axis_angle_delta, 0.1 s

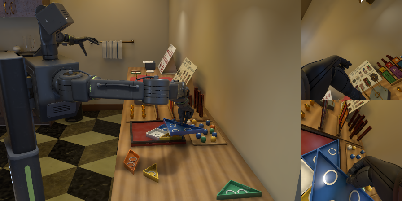R 594 -217 89, -13 -6 -99, 92 37 -14, 0, tips 13 34 104, 20 44 105, 5 44 105, -8 35 47, -18 35 42. L 397 430 397, 61 -22 -76, -72 26 -64, 81, tips 13 10 103, 18 -89 104, 3 -90 105, -11 -90 102, -24 -88 86. Base. Camera -204 -1169 606, 51 80 -31, 84 -54 0

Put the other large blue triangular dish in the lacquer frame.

right position: -0.9 8.4 0.0; rotation: 0.00 0.00 1.00 14.5; thumb: 0.5 3.2 -1.8; index: -0.4 -1.5 -0.8; middle: -0.1 -1.5 -0.8; ring: -0.1 0.1 -0.1; little: 0.0 0.0 0.0
left position: 0.0 0.0 0.0; rotation: -0.74 -0.66 -0.15 0.1
base: 0.0 0.0 0.0
